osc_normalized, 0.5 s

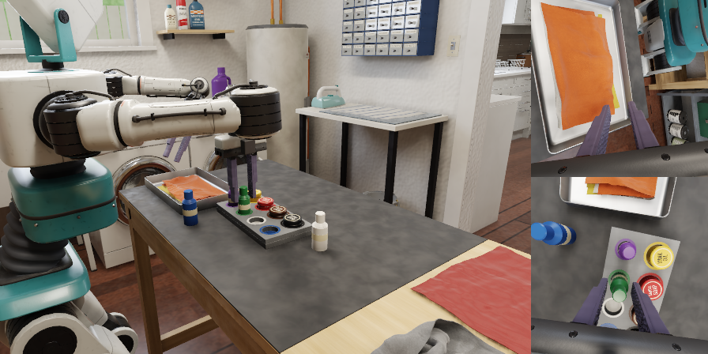R 442 -157 75, 0 0 -100, 100 -5 0, 44. L 420 236 108, -55 -11 -83, -83 4 55, 32. Base. Camera -97 -976 448, 57 76 -31, 79 -61 -3

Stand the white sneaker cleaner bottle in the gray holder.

[0.024, -0.272, 0.268, 0.002, -0.004, 0.000, 0.16, 0.000, 0.000, 0.000, 0.000, 0.000, 0.000, 0.49, 0.000, 0.000, 0.000]
